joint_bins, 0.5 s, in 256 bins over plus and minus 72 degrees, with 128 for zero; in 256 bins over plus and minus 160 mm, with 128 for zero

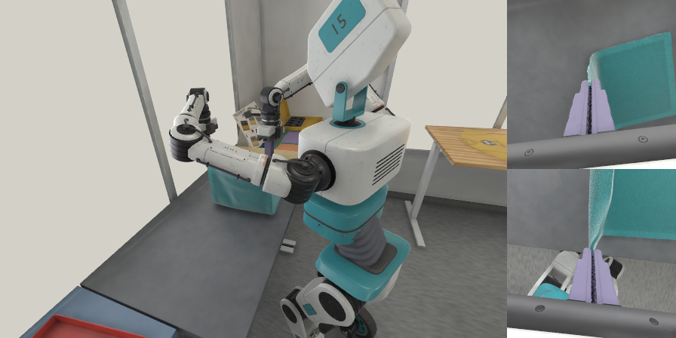R joints 142 -4 -110 95 -35 65 53, 307 105 262, 0 9 -100, 44 -89 -8, 3. L joints 110 37 -94 76 103 -100 64, 540 235 262, 3 0 -100, 41 -91 1, 3. Torso joints 323. Base. Camera -271 631 676, 69 -54 -47, -64 -77 -6

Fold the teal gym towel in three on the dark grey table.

117 118 125 135 122 97 137 0 121 150 122 149 123 138 125 0 128 128 128 128
